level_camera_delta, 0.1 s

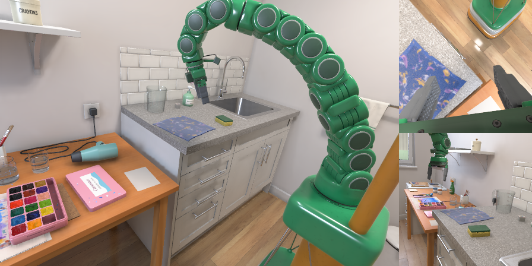R 43 214 864, 36 93 7, 21 -1 -98, 83. Camera 1340, 5 40 92, 99 -13 0

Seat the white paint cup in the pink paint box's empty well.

R489513558504477493500
